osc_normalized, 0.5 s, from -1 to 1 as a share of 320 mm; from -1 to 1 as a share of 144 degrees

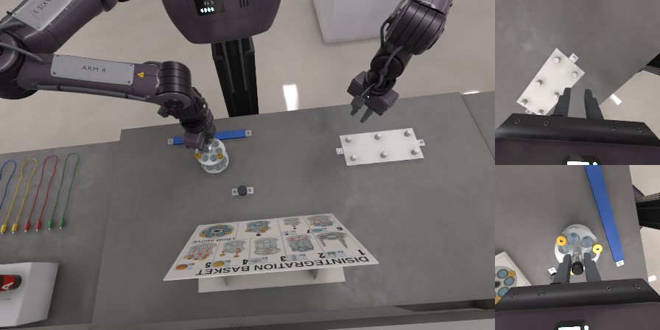R 328 -126 126, 0 0 -100, -93 37 0, 22. L 331 338 156, 0 0 -100, -84 -54 0, 25. Base. Camera 708 6 790, -40 -2 -92, 14 99 -9

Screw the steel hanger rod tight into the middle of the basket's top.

[0.000, -0.001, 0.004, 0.000, -0.002, 0.413, 0.60, 0.000, 0.000, 0.000, 0.000, 0.000, 0.000, 0.55, 0.000, 0.000, 0.000]
